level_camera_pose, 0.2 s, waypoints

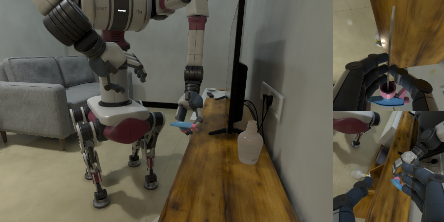R -111 86 616, 41 62 67, 77 -63 10, 53, tips 0 -38 145, 23 32 147, 0 32 147, -23 32 147. L 80 278 699, -13 81 -57, 91 -13 -40, 0, tips 0 10 145, 23 -8 146, 0 -7 146, -23 -6 147. Camera 404, 0 28 96, 100 0 0
R472522404541562567577437510053t500500500i500500500m500500500r500500500 L520570425487581443591487460000t500500500i500500500m500500500r500500500

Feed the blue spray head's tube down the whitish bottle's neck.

R477521405530570565570438534047t500503500i500499500m500499500r500499500 L513566424485570430595489469000t500491496i500505498m500505498r500505498
